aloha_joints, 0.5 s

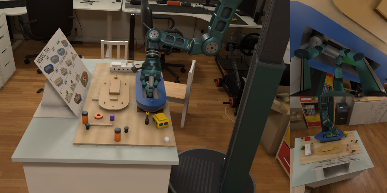R joints -16 5 97 40 -100 96, 377 155 73, 1 -1 -100, 31 -95 1, 29, tips 0 -46 153, 10 6 153, -10 5 153. Torso joints 768. Base. Camera 105 1292 716, 21 -84 -51, -96 -28 6
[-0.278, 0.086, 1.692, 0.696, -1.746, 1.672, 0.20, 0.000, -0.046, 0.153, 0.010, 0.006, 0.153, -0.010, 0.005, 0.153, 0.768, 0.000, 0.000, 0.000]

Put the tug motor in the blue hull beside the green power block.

[-0.274, 0.087, 1.664, 0.694, -1.734, 1.657, 0.09, 0.000, -0.033, 0.151, 0.006, 0.003, 0.152, -0.005, 0.003, 0.151, 0.768, 0.000, 0.000, 0.000]
